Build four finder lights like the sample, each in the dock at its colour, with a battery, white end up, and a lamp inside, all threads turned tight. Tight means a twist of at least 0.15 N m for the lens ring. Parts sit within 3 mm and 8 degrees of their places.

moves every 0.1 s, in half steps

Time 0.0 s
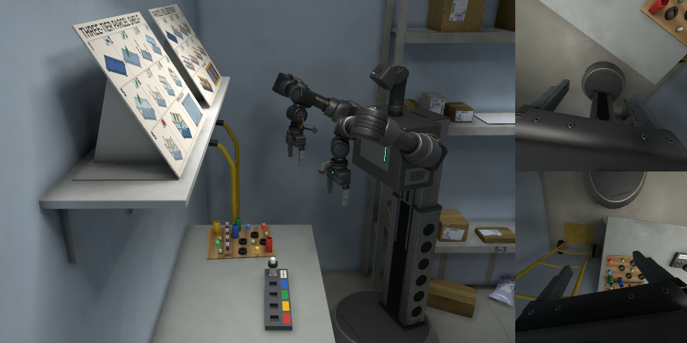C522 R543684743500600500532500405110e534609802 L576694661500600500468500595110e588602605

hold
B500500502
B500500509
B500500518
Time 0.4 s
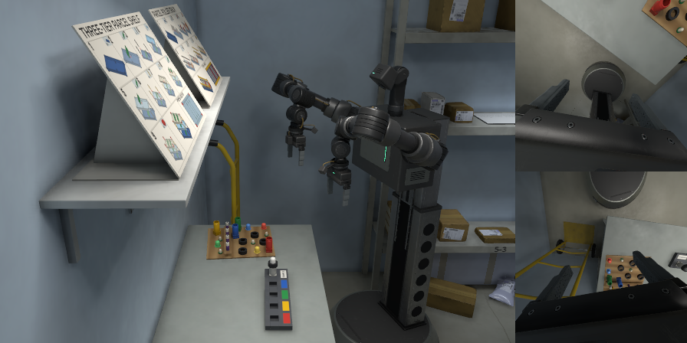C522 R543684741500600500533500406110e533609801 L577694660500600500466500594110e589602605

B500500528
R501500496 L501500496 B500500536
B500500545
L502500498 B500500552
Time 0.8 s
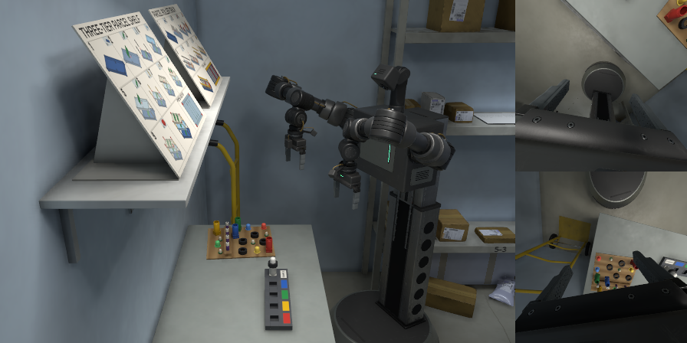C522 R541684728500600500544500410110e525609788 L585694651500600500456500590110e601602598

L502500498 B500500558
R502498498 B500500565
B500500570
B500500575
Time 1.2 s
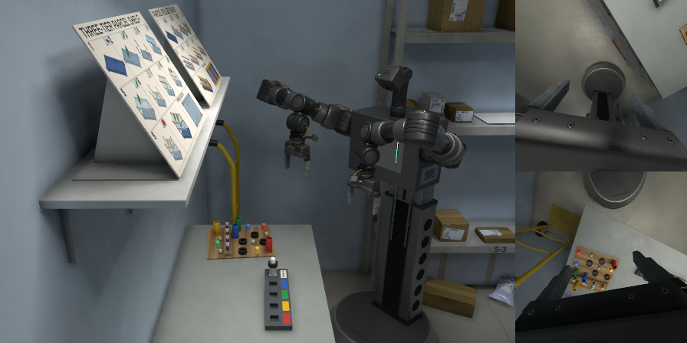C522 R541684705500600500561500420110e514608762 L599694639500600500439500579110e625602590

R500500498 B500500578
B500500582
L502500500 B500500583
B500500584
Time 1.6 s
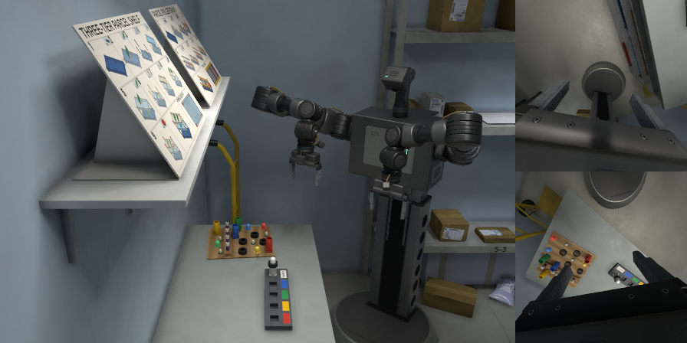C522 R548684678500600500578500438110e508609727 L620694628500600500422500562110e656602587

B500500582
B500500582
B500500578
B500500576
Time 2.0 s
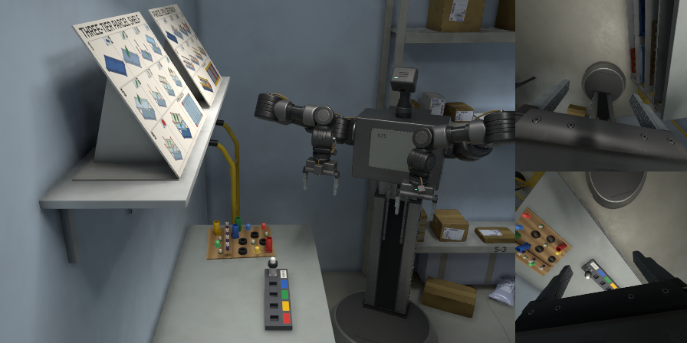C522 R561684654500600500591500458110e510609692 L643694622500600500409500542110e687602591

B500500572
B500500566
B500500559
B500500553
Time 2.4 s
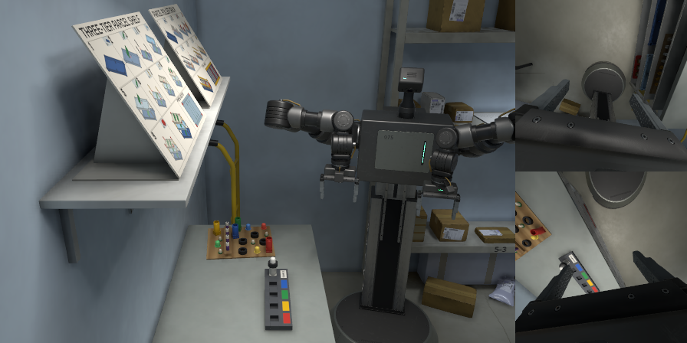C522 R575684637500600500597500476110e518609664 L661694622500600500403500524110e712602600

L498498502 B500500546
R498500502 B500500537
L498500500 B500500527
B500500520
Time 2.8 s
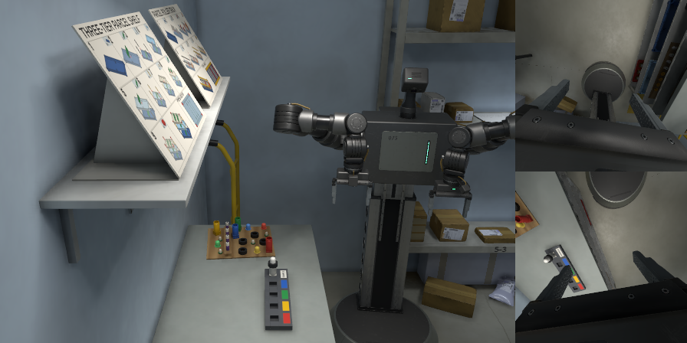C522 R584684629500600500599500486110e525609649 L671694623500600500401500514110e725602608

R498500502 B500500511
R498500502 B502500503
B510500500
L498500500 B521500499
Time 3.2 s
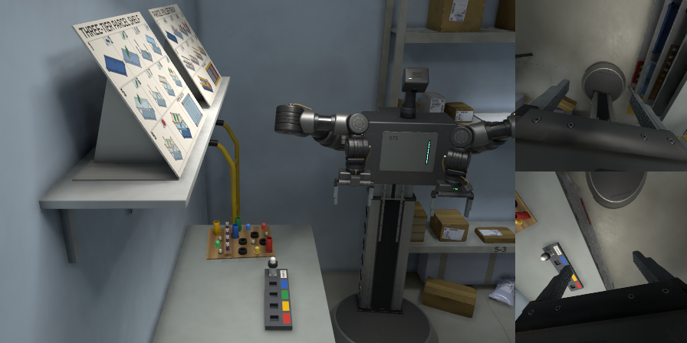C522 R584684628500600500599500487110e526609645 L672694622500600500401500512110e727602607

B531500499
B540500500
B550500500
B558500500
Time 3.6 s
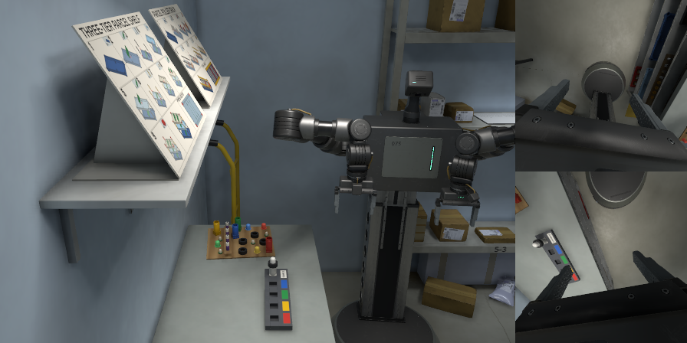C522 R582684608500600500599500487110e524609628 L669694602500600500401500512110e725602591

B562500500
B566500500
B567500500
B567500500
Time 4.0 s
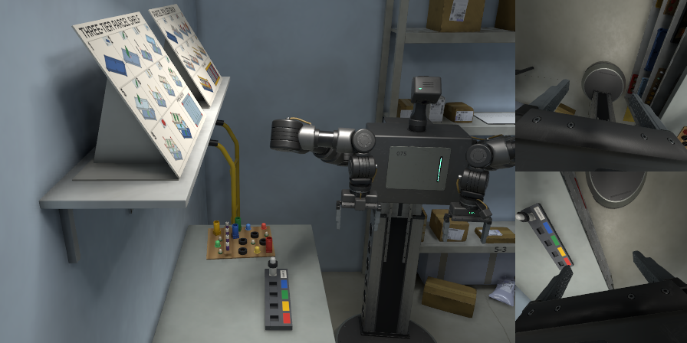C522 R578684579500600500599500487110e521609601 L666694574500600500401500512110e721602563

B565500500
B562500500
B557500500
B551500500
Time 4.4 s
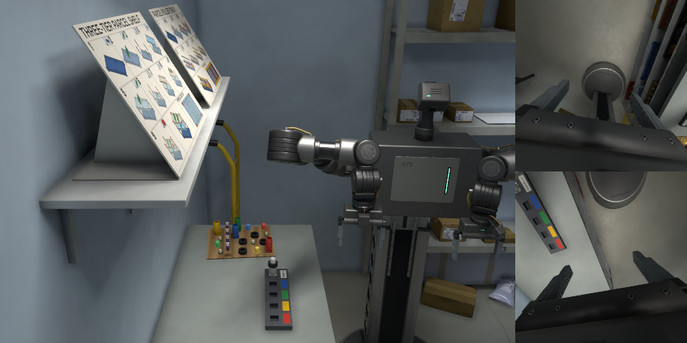C522 R575684553500600500599500487110e517609574 L662694548500600500401500512110e718602537

B541500500
B532500500
B521500500
R501496508 B511500500
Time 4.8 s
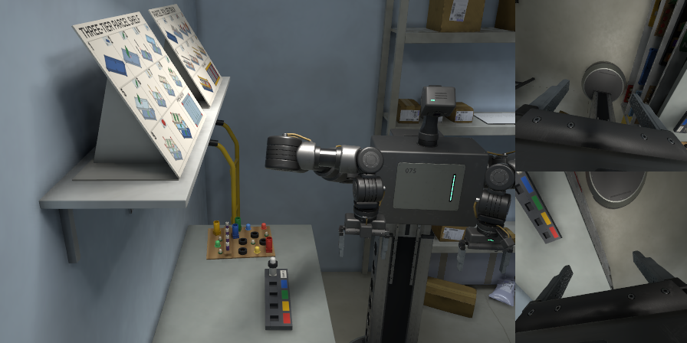C522 R573684541500600500599500487110e516609560 L661695536500600500401500512110e716602522

B503500497
B499500489
B499500478
R498500502 B500500467
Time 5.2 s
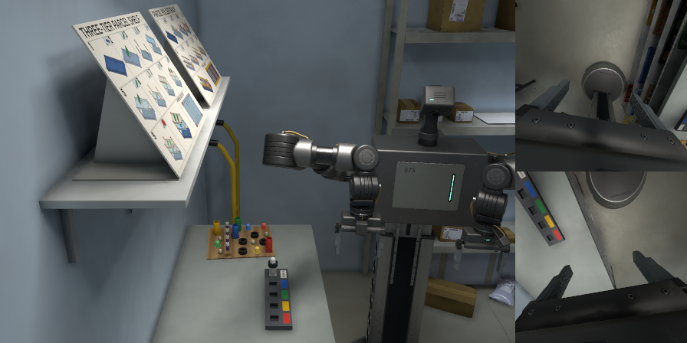C522 R571684544500600500599500484110e513609563 L658694536500600500401500515110e713602520

B500500458
R496502499 L496500499 B500500450
L498498502 B500500442
B500500435
